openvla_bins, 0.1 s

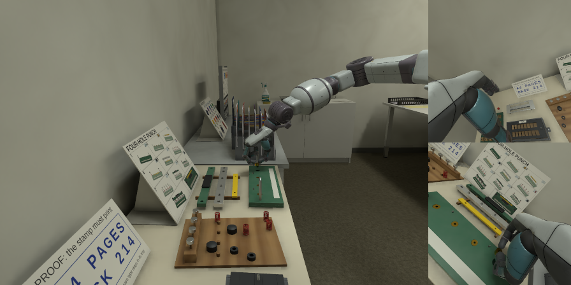R 187 94 1213, 4 96 27, -99 7 -7, 2, tips 24 41 134, 27 71 136, 9 56 79. L 106 -217 358, 4 96 26, 98 -9 18, 119, tips 22 14 152, 30 -130 154, 6 -130 154. Camera 479, -4 -96 -26

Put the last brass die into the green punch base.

130 132 132 128 124 127 0 128 128 128 128 128 128 128 128 128 128 128 128 128 128 128 255 128 128 128 128 128 128 128 128 128
